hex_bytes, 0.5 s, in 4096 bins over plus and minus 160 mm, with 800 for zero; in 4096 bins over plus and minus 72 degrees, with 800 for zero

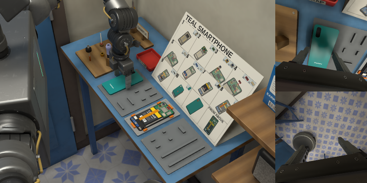R 58 881 295, 0 100 0, 19 0 -98, 110. L -72 1092 1132, 0 100 0, 53 0 -85, 79. Base. Camera 1939, -1 72 70, 100 1 0

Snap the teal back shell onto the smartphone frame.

8008008008008008000008027FF83E7FA7FC800481800800800
